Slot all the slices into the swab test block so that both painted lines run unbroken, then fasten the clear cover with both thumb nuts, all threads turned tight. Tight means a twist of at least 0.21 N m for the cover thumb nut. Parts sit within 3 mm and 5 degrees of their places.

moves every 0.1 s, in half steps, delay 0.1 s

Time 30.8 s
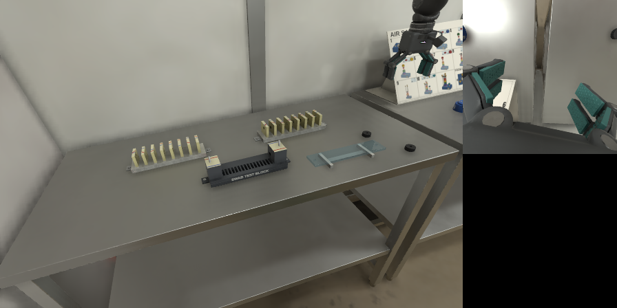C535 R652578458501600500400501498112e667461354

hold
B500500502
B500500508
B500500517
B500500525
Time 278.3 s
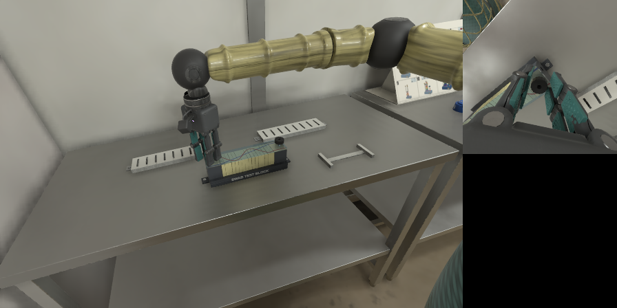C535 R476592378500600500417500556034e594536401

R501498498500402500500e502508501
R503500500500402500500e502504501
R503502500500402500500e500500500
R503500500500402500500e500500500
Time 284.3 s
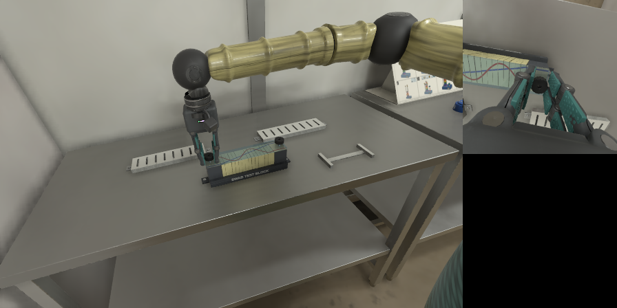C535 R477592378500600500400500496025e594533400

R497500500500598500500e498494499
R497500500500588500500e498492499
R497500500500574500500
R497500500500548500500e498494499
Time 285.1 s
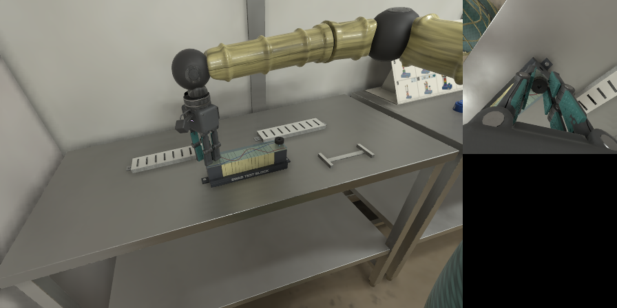C535 R476592378500600500431500572025e594530400

R498500499500498500510
R498500499500486500509
R498500499500468500500e502508501
R500500500500440500500
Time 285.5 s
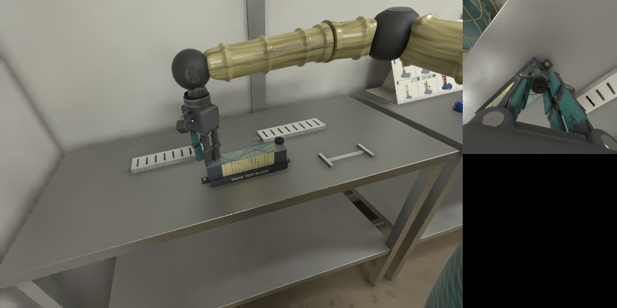C535 R476592378500600500426500567025e594530400

R501500498500412500500e502508501
R501500498500398500500e503516502
R501500498500398500500
R502498501500400500500e502506501
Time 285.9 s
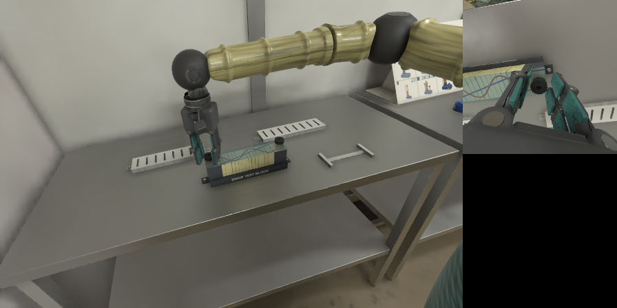C535 R476592378500600500400500498034e594532400

R503498500500402500500e503514502
R502502501500402500500e502508501
R500500503500402500500e502508501
R502500501500402500500
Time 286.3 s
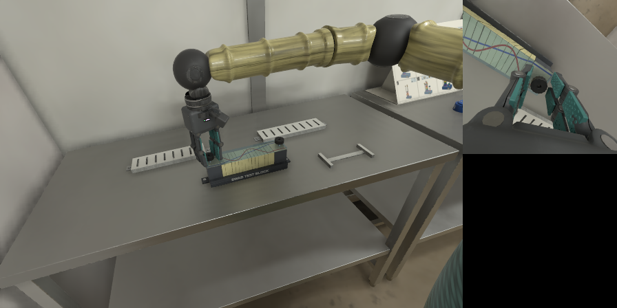C535 R477592378500600500428500430034e595535401

R502500501500402500500e502508501
R502500501500402500500
R500500503500402500500e500504500
R500498503500402500500e502510501
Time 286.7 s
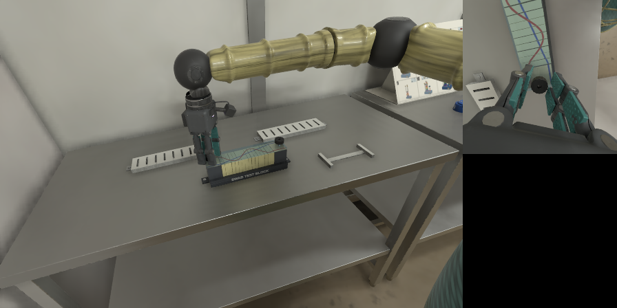C535 R477592379500600500496500400034e595535401

R500500500500402500500e502510501
R499500502500402500500e500504500
R499500502500402500500e500506500
R499498502500402500500e500504500
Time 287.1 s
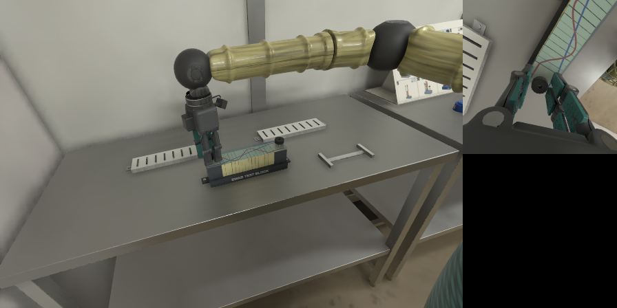C535 R477592379500600500565500424034e595537401

R499500502500402500500e500504500
R498500499500402500500e500506500
R497500500500400500500e500506500
R497500500500400500500e498502499
